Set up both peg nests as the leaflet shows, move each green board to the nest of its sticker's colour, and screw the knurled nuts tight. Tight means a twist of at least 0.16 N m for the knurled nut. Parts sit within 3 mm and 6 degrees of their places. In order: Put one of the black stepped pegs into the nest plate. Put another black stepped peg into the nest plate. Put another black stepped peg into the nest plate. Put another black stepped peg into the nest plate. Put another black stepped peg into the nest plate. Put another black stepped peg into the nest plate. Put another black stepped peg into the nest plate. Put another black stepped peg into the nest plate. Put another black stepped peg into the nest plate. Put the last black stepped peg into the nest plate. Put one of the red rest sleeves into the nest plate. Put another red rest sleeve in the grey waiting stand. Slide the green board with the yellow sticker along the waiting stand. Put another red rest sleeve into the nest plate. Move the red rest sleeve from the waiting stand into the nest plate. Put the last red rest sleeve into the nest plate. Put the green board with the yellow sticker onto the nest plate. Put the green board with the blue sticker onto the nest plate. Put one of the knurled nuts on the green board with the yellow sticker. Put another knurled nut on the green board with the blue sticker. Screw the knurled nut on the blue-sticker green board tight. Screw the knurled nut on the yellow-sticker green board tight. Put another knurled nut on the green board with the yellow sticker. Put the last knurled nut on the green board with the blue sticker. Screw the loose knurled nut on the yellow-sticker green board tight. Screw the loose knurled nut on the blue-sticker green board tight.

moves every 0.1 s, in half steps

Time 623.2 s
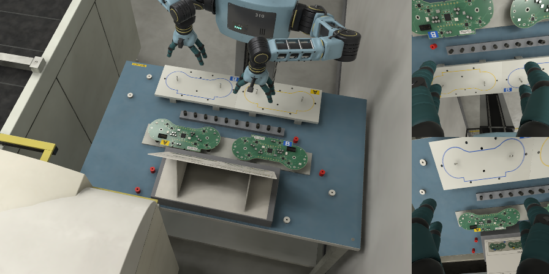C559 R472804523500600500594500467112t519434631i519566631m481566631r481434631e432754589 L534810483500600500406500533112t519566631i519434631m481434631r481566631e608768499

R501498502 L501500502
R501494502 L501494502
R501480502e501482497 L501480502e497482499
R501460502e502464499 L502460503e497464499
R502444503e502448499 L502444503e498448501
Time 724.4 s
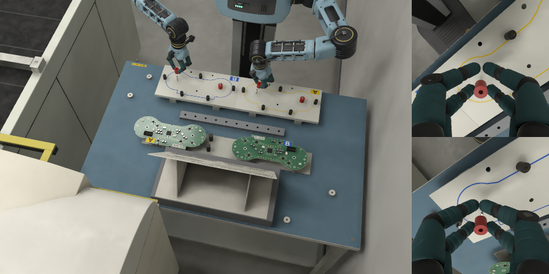C559 R460853549496600496574500432000t518493627i519504625m481515630r481486630e413789609 L549855529516598513561500420000t519508627i519496625m481486630r481516630e614784516

Ri500480487m500467481r500533480 Lr500467481
Rt500508496i500488493m500472485r500528485 Lt500492496i500512493m500528485r500472485
Rt500501499i500497498m500481491r500519491 Lt500499499i500503498m500519491r500481491
Rt500495502i500506503m500490497r500510496 Lt500505502i500494502m500510496r500491496
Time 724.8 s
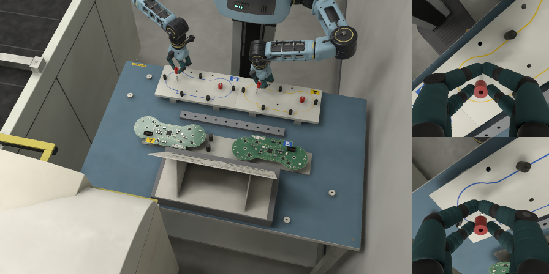C559 R460853550496600496574500432000t518492627i519504625m481515630r481485630e413789609 L549854529516598513561500420000t519509627i519496625m481486630r481516630e614784516

Rt500491504i500512505m500497499r500503499 Lt500509503i500487505m500503499r500498499
Rm500497499 Lt500508503
Rt500501500i500499500m500488496r500512496 Lt500499500i500501500m500511496r500488496
Rt500514494i500482491m500475488r500525488 Lt500487494i500519491m500524488r500475488
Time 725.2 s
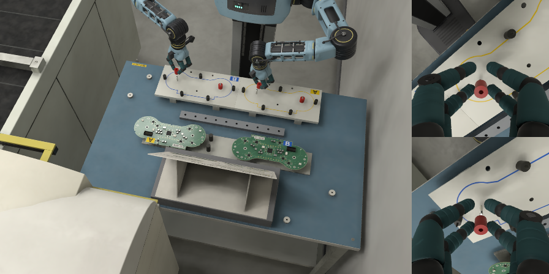C559 R460853549496600496574500432008t518487629i519511628m481516631r481485631e413789609 L549855529516598513561500420008t519514629i519489628m481485630r481517630e614784516

Rt500521489i500472483m500466480r500534480 Lt500480490i500529483m500533480r500466481
Rt500515492i500478487m500467481r500532481 Li500522486r500467481
Rt500507496i500488493m500473485r500527485 Lt500492496i500512493m500527485r500472485
Rt500501500i500497499m500481492r500518492 Lt500498499i500503498m500519491r500481491
Rt500495503i500506503m500491497r500509497 Lt500504502i500494502m500510496r500490496
Rt500491503i500512504m500497499r500503499 Lt500509504i500487505m500502499r500498499
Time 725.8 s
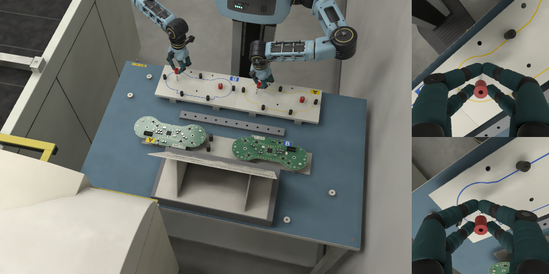C559 R460853549496600496574500432000t518491628i519505626m481516631r481485631e413789609 L549855529516598513561500420000t519509627i519496625m481486630r481516630e614784516

R501504502i500511504 L500502500
R501516497t500501499i500499499m500488495r500512495 L493508497t500497499i500503499m500514494r500486495
R499526496t500512495i500483492m500476489r500523489 L491514494t500485493i500521489m500527486r500473487
R499528496t500520490i500472483m500466480r500533480 L491518494t500480490i500528483m500533481r500467481
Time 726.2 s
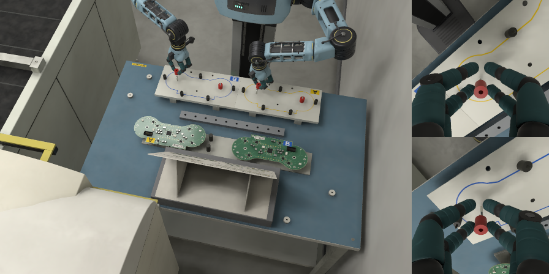C559 R460855549496600496574501432008t518487629i519511628m481516631r481485631e413789608 L548855528516598513561500420006t519512629i519490628m481485630r481516630e613785516

R501528497i500478486r500533480 L495520496t500487493i500520487m500532481
R503524501t500507497i500489494m500474486r500527486 L497520499t500493497i500511494m500526487r500474487
R502518503t500501500i500498499m500483492r500518492 L500516500t500499500i500502500m500517493r500483493
Rt500494503i500508504m500492497r500508497 Lt500506502i500492503m500507497r500492497
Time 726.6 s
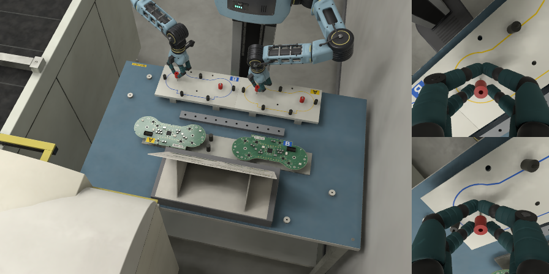C559 R460859548496600497574501432000t518492627i519503625m481515630r481485630e413790608 L547859528517598513561500420000t519508627i519497625m481486630r481516630e612786516

R501504502t500491503i500512505m500497499r500503499 Lt500509503i500488504m500502499r500498499
Rt500493503 Li500489504m500503499r500497499
Rt500503499i500497499m500487495r500514495 Lt500497499i500504498m500514494r500486495
Rt500515494i500481490m500474488r500526487 Lt500485493i500521489m500527486r500473487
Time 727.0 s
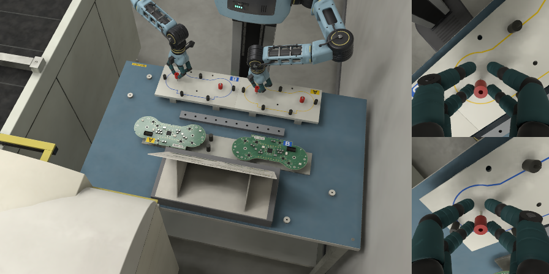C559 R460860548496600496574500432011t518485630i519513629m481516631r481485631e413791608 L547859528516598513561500420011t519515629i519488628m481485630r481516630e612786516

Rt500520489i500472483m500466480r500534480 Lt500480490i500528483m500533480r500467481
Rt500514492i500480487m500468481r500532481 Lt500486493i500520488
Rt500506497i500490494m500475487r500526486 Lt500493497i500510494m500526486r500474486
R502500499t500500501i500499500m500483493r500517493 Lt500499501i500501500m500517493r500483493
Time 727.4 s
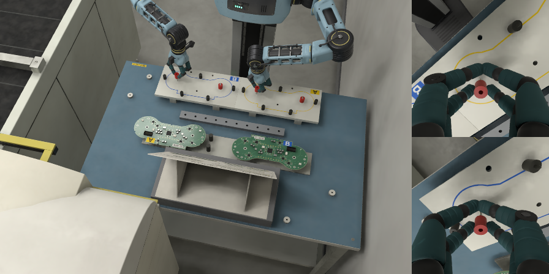C559 R460860548496600496574500432000t518493627i519504625m481515630r481486631e413791608 L547859528516598513561500420000t519508627i519497624m481486630r481516630e612786516

Rt500493503i500508504m500493498r500507498 Lt500506503i500492504m500508498r500492498
Rt500491503i500512505m500497499r500503499 Lt500509503i500488505m500502499r500498499
Rt500495501i500507502m500494497r500507497 Lt500507502m500503499
Rt500506497i500492496m500483492r500518492 Lt500497498i500504498m500514494r500486494
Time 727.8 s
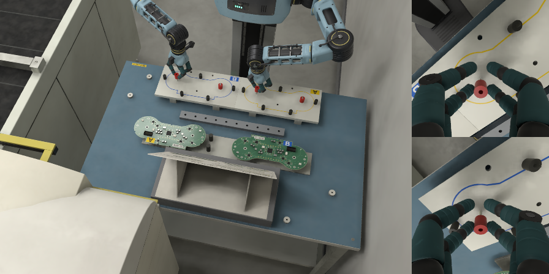C559 R460860548496600496574500432011t518485630i519512629m481516631r481484631e413791607 L547859528516598513561500420012t519516630i519488629m481485631r481517631e612786516

Rt500516493i500478488m500472486r500528485 Lt500485493i500521489m500527486r500473487
Rt500518491i500475485m500467481r500533480 Lt500480490i500528483m500533480r500467481
Rt500512494i500482489r500533480 Lt500486493i500520487
Rt500506497i500491494m500475487r500526486 Lt500493498i500510495m500525487r500475488
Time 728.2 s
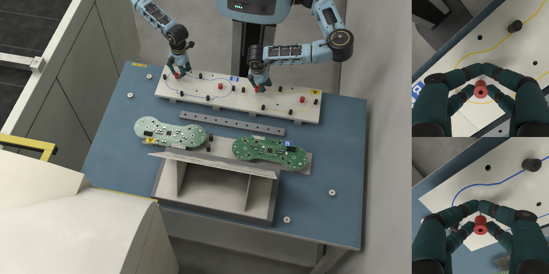C559 R460860548496600496574500432000t518493627i519503625m481515630r481485630e413791607 L547859528516598513561500420000t519508626i519497625m481486630r481515630e612786516

Rt500499500i500500499m500484493r500517492 Lt500500501i500501500m500516493r500484494
R501504502t500493503i500509504m500494498r500507498 L501504502t500506503i500492504m500507498r500493498
R501516502t500491504i500512505m500497500r500503499 L501516502t500509503i500488504m500502499r500498499
R501528502t500495502i500507503m500494498r500506498 L501530502t500505502i500492503m500505498r500494498
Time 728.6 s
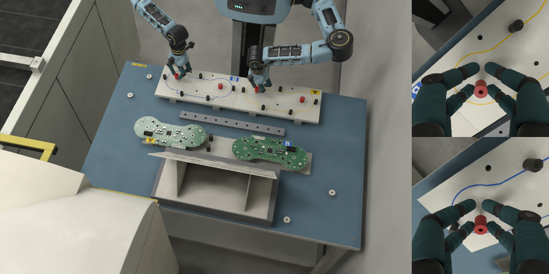C559 R460862548496600496574500432010t518486630i519512628m481516631r481484631e413791607 L547860528516598513561500420009t519515630i519489628m481485631r481517631e612787516

R501536502t500508496i500490495m500480491r500520491 L503538501t500494497i500508495m500518492r500482492
R502536503t500519490i500475485m500469482r500532482 L503536501t500483491i500524486m500530483r500470484
Rt500518490i500474484m500467480r500534479 L504526502t500482490i500526484m500533480r500467481
R501512502t500510495i500484490m500469482r500532481 Lt500489494i500516490m500531482r500469482
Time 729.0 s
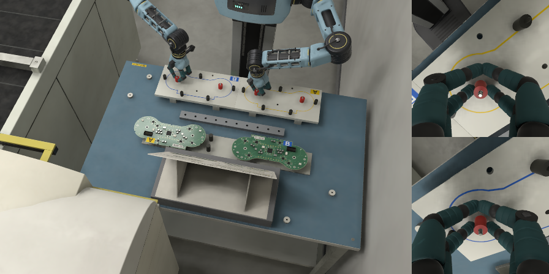C559 R460866548496600496574501432000t518493626i519503624m481515630r481486630e414792606 L547865528516598513561500420000t519508626i519497624m481486630r481515630e611790516

Rt500504498i500493496m500477489r500523488 Lt500496499i500507497m500523489r500478490
Rt500498502i500502501m500486495r500514494 L501504502t500502502i500498502m500513495r500487495
Rt500491504i500511505m500496499r500504499 Lt500509504i500488505m500504499r500497499
Rt500491504i500512505m500497500r500503499 Li500488504m500503499r500498499
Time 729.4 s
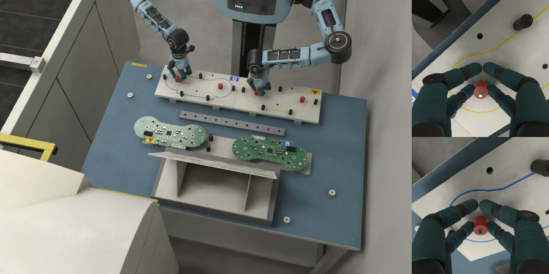C559 R460867548496600496574500432005t518488629i519509627m481516630r481484631e414793606 L547866528516598512561500420005t519513629i519492627m481485630r481517630e611790516

Rt500497501i500505502m500493497r500508497 Lt500503501i500495502m500507498r500493498
Rt500510496i500487494m500479491r500521491 Lt500490495i500513493m500520491r500479491
Rt500520490i500473484m500468482r500532481 Lt500481490i500527484m500531482r500468483
Rt500517491i500475485m500467481r500533480 Lt500483491i500525485m500532481r500467481
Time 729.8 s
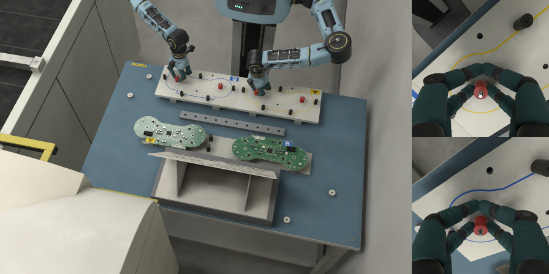C559 R460867548496600496574500432000t518493627i519503625m481515630r481485630e414793606 L547866528516598513561500420000t519508626i519497624m481486630r481515630e611790516

Rt500511494i500484490m500469482r500532482 Lt500489494i500516490r500469482
Rt500504498i500493496m500477489r500523489 Lt500495498i500507496m500523489r500477489
Rt500498501i500502501m500486495r500514495 Lt500502501i500498501m500514494r500486495
Rt500491504i500511505m500496499r500505499 Lt500508504i500489505m500505499r500496499
Rt500491503i500512504m500497499r500503499 Lt500509504i500488505m500503500r500498500
R501502502t500499500i500502501m500489496r500511496 Lt500501500i500498501m500511496r500489496
Rt500512495i500485492m500477489r500524489 Lt500488494i500516491m500524488r500476488
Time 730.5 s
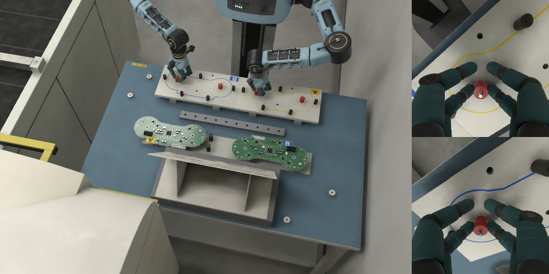C559 R460867548496600496574500432011t518485630i519513628m481516630r481485630e414793606 L547866528516598513561500420011t519515630i519488629m481485630r481517630e611790516

Rt500520490i500473484m500467481r500534480 Lt500480490i500527483m500533480r500467481
Rm500467481 Li500522486
Rt500508496i500488493m500472485r500528485 Lt500492496i500512493m500527485r500472486
Rt500502499i500497498m500481491r500519491 Lt500499500i500503499m500519492r500481492
Rt500495502i500506502m500490496r500510496 Lt500505503i500494503m500510497r500490497
Rt500491503i500512505m500497499r500503499 Lt500509504i500488505m500502500r500498500
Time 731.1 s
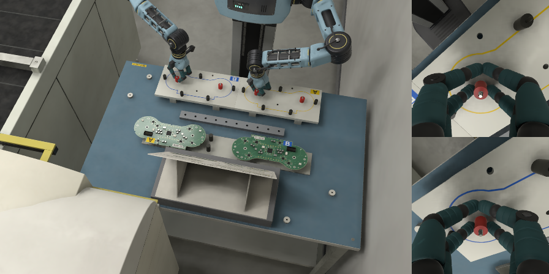C559 R460867548496600496574500432000t518491627i519505625m481516630r481485630e414793606 L547866528516598513561500420000t519509628i519496625m481486630r481516630e611790516

Rt500492503 Lm500503499
Rt500502500i500498500m500487495r500513495 Lt500498499i500502499m500513495r500487495
Rt500514494i500481490m500474487r500526487 Lt500486493i500519490m500526487r500474487
Rt500520490i500472483m500466481r500534480 Lt500480489i500528483m500533480r500467480
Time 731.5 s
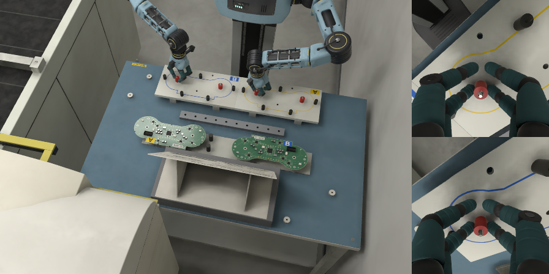C559 R460867548496600496574500432000t518491628i519507626m481516630r481485630e414793606 L547866528516598513561500420000t519510628i519494626m481486630r481516630e611790516

Ri500479487m500467481 Lt500486492i500521487r500467481
Rt500508496i500488493m500473486r500527485 Lt500493496i500511493m500527485r500473486
Rt500501500i500497499m500482492r500519492 Lt500499500i500503499m500518492r500482493
Rt500495502i500507503m500491497r500509497 Lt500505503i500493503m500509497r500491497
Rt500491504i500512505m500497500r500503500 Lt500509504i500487505m500502499r500498500
Rr500503499 Li500489504
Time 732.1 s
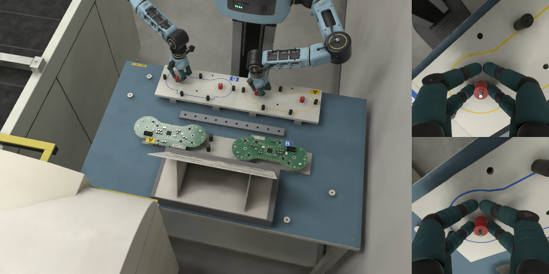C559 R460867548496600496574500432004t518488629i519508627m481516630r481485631e414793606 L547866528516598513561500420004t519512629i519492627m481485630r481517630e611790516

Rt500502499i500498499m500487495r500513495 Lt500498499i500503499m500513495r500487495
Rt500514493i500481490m500474487r500526487 Lt500485493i500520490m500526487r500474487
Rt500520489i500472483m500466480r500534480 Lt500480489i500528483m500533480r500467480
Rt500514492i500479487m500467481r500533480 Lt500486492i500521487r500467481
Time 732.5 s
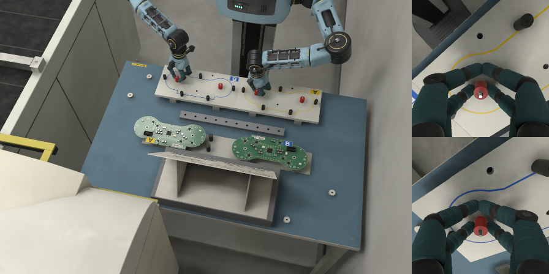C559 R460867548496600496574500432000t518493626i519503624m481515630r481486630e414793606 L547866528516598513561500420000t519508626i519497625m481486630r481516630e611790516

Rt500510494i500484490m500469482r500531481 Lt500490495i500516490m500531482r500469483
R501498502t500499500i500498498m500482491r500518491 Lt500501500i500502498m500518491r500482491
Rt500482504i500519505m500503499r500496499 L501498502t500518504i500481505m500496499r500503499
R501496502t500473505i500531507m500516501r500483501 Lt500526505i500468507m500483501r500516501
Rm500518501r500481501 L501496502i500471506m500481501r500517501
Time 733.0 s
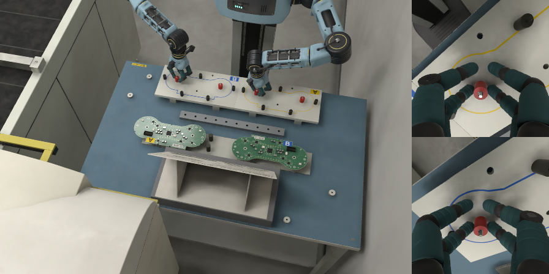C559 R460867548496600496574500432023t518478630i519517629m481519630r481481630e414793606 L547866528516598513561500420023t519522630i519484629m481482630r481519630e611790516

R503494501t500488501 Lm500484501r500515501
R503486501t500497500i500507500m500506500r500494500 L503492501t500503500i500493500m500493500r500506500
R503464501i500502500 L503480501i500498500m500498500
R501442502t500501500 L503466501
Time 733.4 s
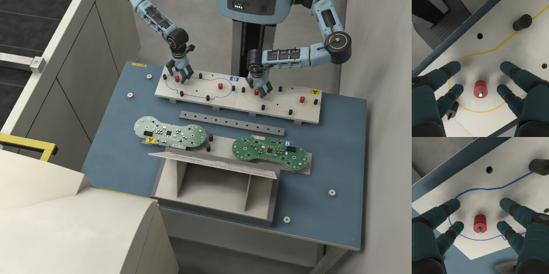C559 R460865548496600496574500432051t518466631i519533631m481532631r481468631e413792607 L547865528516598513561500420051t519533631i519466631m481467631r481532631e611789516

R499428498500498500500 L503448501500502500500t500499500i500501500m500501500
R495428489500490500500i500499500 L504438495500504500500
R486446469502474499500t500501500 L505444479498508501500
R474466445503456501500t500501500 L505458458499514503500t500499500i500501500e507474503
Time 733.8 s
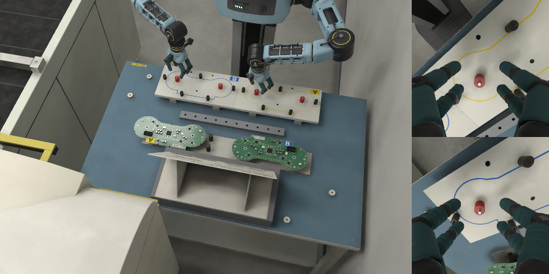C559 R459854547496600496577500436050t518467631i519533631m481532631r481468631e413790608 L547856527516598512559500419050t519533631i519467631m481468631r481532631e613786516

R463484421503438501500i500499500e504500453 L508476431499524506500e512482504
R456494404503424501500e506502442 L510488406498532508500e512488504
R449498394501418502500 L513494389497540509500e512494504
R448500393501414502500 L515498378497544509500e506500501
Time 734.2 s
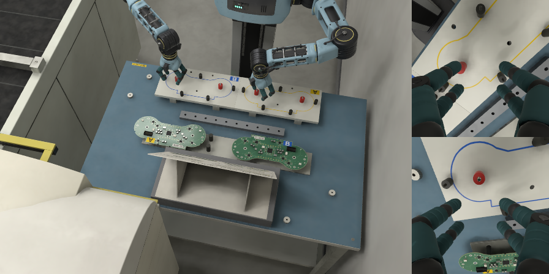C559 R452853533498600497595501467049t518468631i519532631m481532631r481468631e414790600 L548853514514598510546502411048t519532631i519467631m481468631r481532631e615783516

R447500391501412502500 L515498373496546512500e503504501
R447500391501412502500 L515498371496546512500e500502500
R447500391501412502500 L516500368496546512500
R448500390500412500500 L517498367495546511500
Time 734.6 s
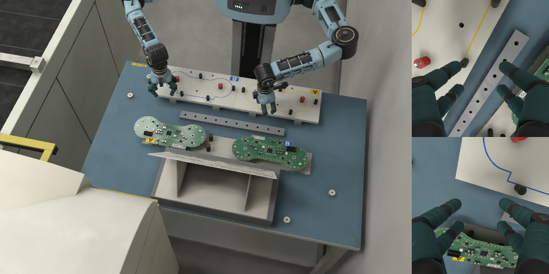C559 R443853516500600499599501514049t518468631i519532631m481532631r481468631e417790588 L550853493510599506523504403048t519532631i519467631m481468631r481532631e615784516

R447500388498412501500 L517498367494548512500
R448500390498412501500 L516498368494548512500
R447502391499412503500 L516500368494546512500
R448502393499414503500 L515500373495544511500
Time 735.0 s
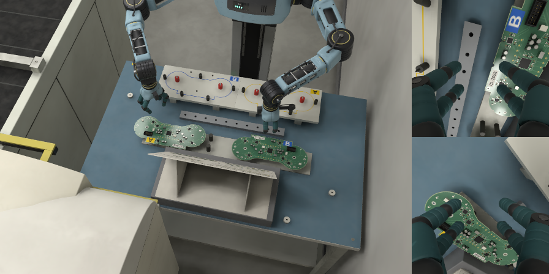C559 R435853498501600499581499558049t518468631i519532631m481532631r481468631e423792575 L551853472505600503498503400048t519532631i519467631m481468631r481532631e610786515

R452502402499420503500 L513500389495540511500
R461500418499434503500 L512500412496532508500
R474498448498456504500 L509500446
R487498475498476504500
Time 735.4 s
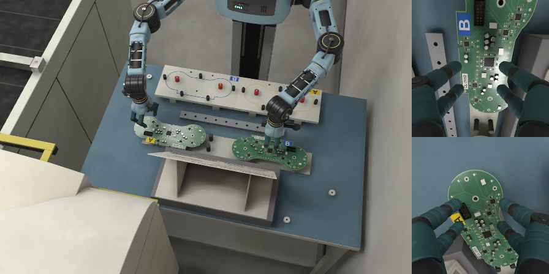C559 R428853484502600501554498584049t518468631i519532631m481532631r481468631e435792561 L553853456500600502479502402048t519532631i519467631m481468631r481532631e602788514

L503498493496504501500
hold
hold
hold
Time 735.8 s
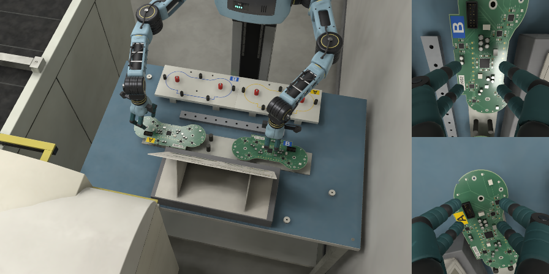C559 R427853483500600500550500586049t518468631i519532631m481532631r481468631e436792559 L553853455500600500477500403048t519532631i519467631m481468631r481532631e602788514

hold
hold
R502498506 L501498504
hold
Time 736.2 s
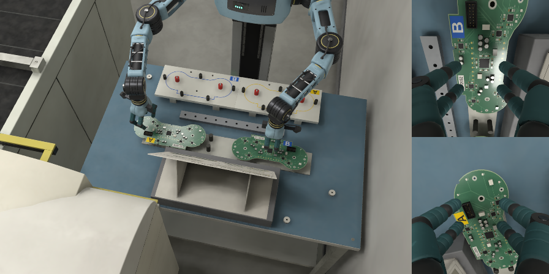C559 R427853483500600500550500586049t518468631i519532631m481532631r481468631e436792559 L553853455500600500477500403048t519532631i519467631m481468631r481532631e602788514

L501498504
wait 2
R502500503t500492500i500508500m500509500r500492500 Lt500508500i500492500m500492500r500508500
Rt500480500i500520500m500520500r500480500 L501500504t500520500i500480500m500480500r500520500
Rt500470500i500531500m500531500r500469500 Lt500530500i500469500m500469500r500531500
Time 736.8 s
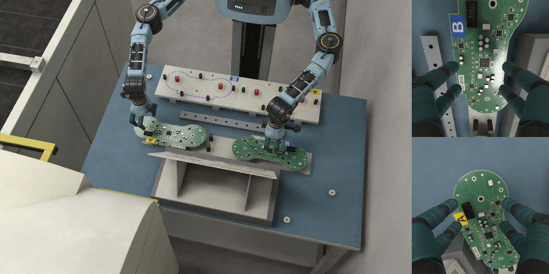C559 R427854483500600500550500586056t518463631i519536631m481536631r481464631e436792560 L553853455500600500477500403056t519536632i519464631m481465631r481536631e602788514

R502500503t500478500i500523500m500523500r500477500 Lt500526499i500477500m500477501r500522501
R502514503t500487499i500517499m500517499r500483499 L502498503t500515499i500483499m500483499r500517499
R501532504t500494499
R501550504
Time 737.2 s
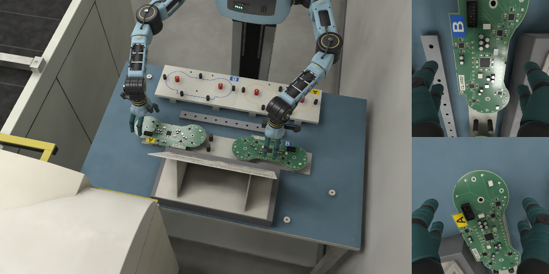C559 R427856483500600500550500586112t518436631i519565631m481565631r481435631e436793559 L553853456500600500478500403112t519566631i519435631m481436631r481564631e602788514

R501558504 Lr500502500
R501560504
R501556504
R501550504
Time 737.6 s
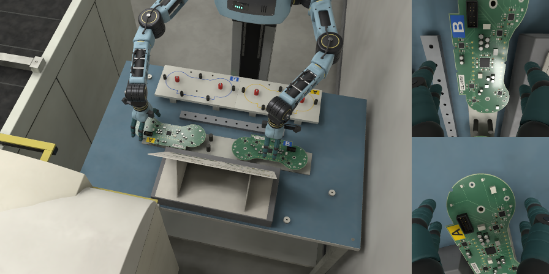C559 R427865483500600500550500586112t518434631i519566631m481566631r481434631e438797559 L553853455500600500478500403112t519566631i519434631m481435631r481566631e602788514

R501544504
R501530504
hold
hold
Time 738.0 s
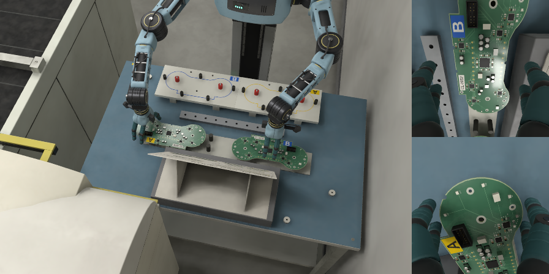C559 R427871483500600500550500586112t518434631i519566631m481566631r481434631e440800558 L553853455500600500478500403112t519566631i519434631m481435631r481566631e602788514

hold
hold
Rt500506500i500494500m500493500r500506500
R502500503t500513500i500488500m500487500r500512500
R502498503i500489500r500511500
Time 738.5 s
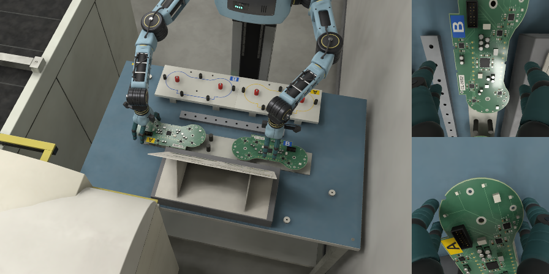C559 R427871483500600500550500586104t518440631i519561632m481560631r481439631e440800558 L553853456500600500477500403112t519566631i519434631m481435631r481566631e602788514

Rt500506501i500491502m500491502r500509502
Rt500513504i500477504m500476504r500523504
R503498505t500524503i500462502m500460502r500538502
Rt500525502i500461500m500460500r500539500
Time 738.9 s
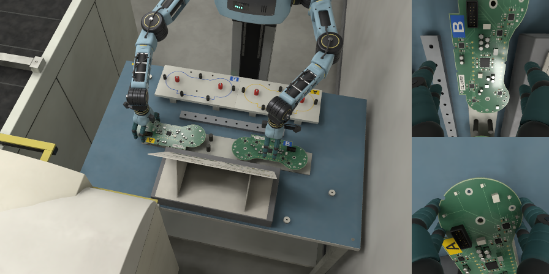C559 R427871483500600500550500586096t519444632i519556632m481556632r481444632e440800558 L553853456500600500477500403112t519566631i519434631m481435631r481566631e602788514

R502498503t500526502i500461500m500459500r500540500
R502498503i500460500
hold
R502488503
R502472503
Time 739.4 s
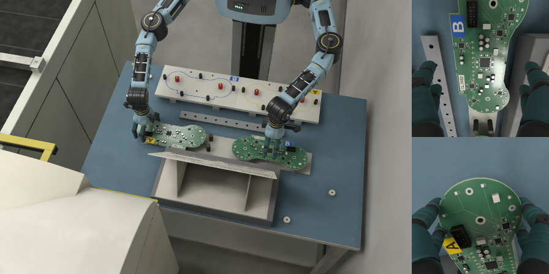C559 R427870483500600500550500586095t519445632i519556632m481556632r481444632e440800558 L553853455500600500477500403112t519566631i519434631m481435631r481566631e602788514

R502446503e488472504
R503424505 Le492494498
R511410512
R525410519
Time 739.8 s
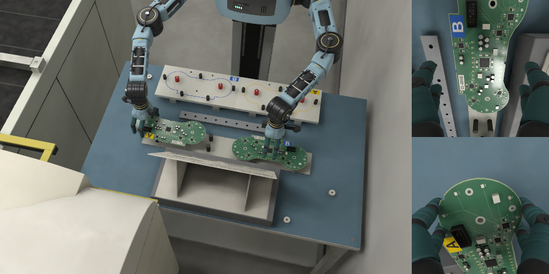C559 R427860484499600500550501586095t519445632i519556632m481556632r481444632e436795560 L553853455500600500478500403112t519566631i519434631m481435631r481566631e602787514

R547428533
R569452544
R593472557
R611486569
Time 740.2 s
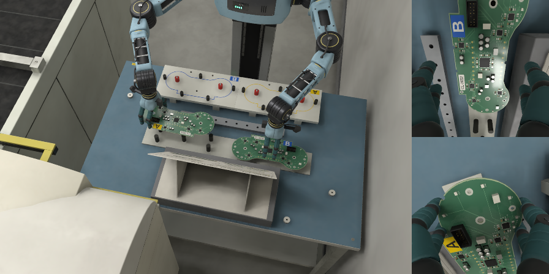C559 R438852490499600499550501586095t519445632i519556632m481556632r481444632e430791566 L553853455500600500477500403112t519566631i519434631m481435631r481566631e602787514

R623494576
R629498579e481498525
R633498576
R635500572
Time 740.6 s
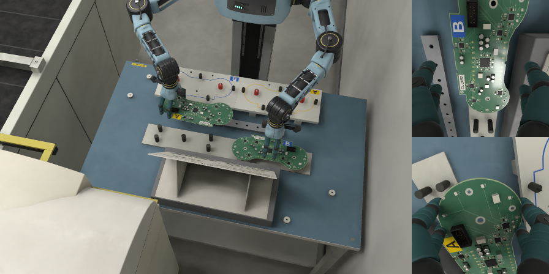C559 R458852501499600499550502586095t519445632i519556632m481556632r481444632e426791571 L553853456500600500477500403112t519566631i519434631m481435631r481566631e602787514

R637500566
R640502559
R643504552i501460499m501459499r501540499
R645504546i501460499m501459499r501540499
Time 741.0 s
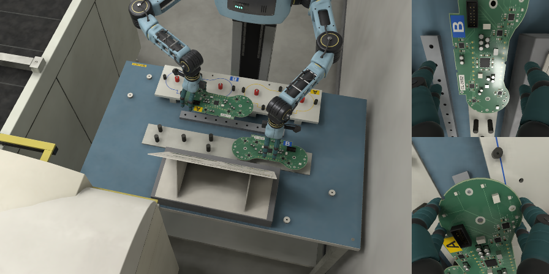C559 R479852510499600500551501586095t519445632i519556632m481556632r481444632e428792568 L553853456500600500477500403112t519566631i519434631m481435631r481566631e601787514

R646504540i501460499m501459499r501540499e554512444
R648506534i501460499m501459499r501540499e565512439
R647506527t499525501i501460499m501459499r501540499e580512433
R648506522i501460499m501459499r501540499e590514433
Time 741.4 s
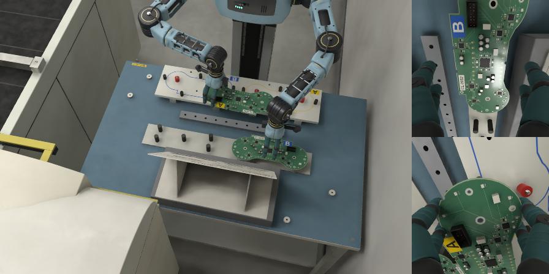C559 R502854514499600500551501586095t519445632i519556632m481556632r481444632e437794559 L553853455500600500477500403112t519566631i519434631m481435631r481566631e601787514

R649506519i502460499m501459499r501540499e595510437
R649508516i502460499m502459499r502540499
R649508516i502460499m502459499r502540499
R644508515i502460500m502459500r502540500
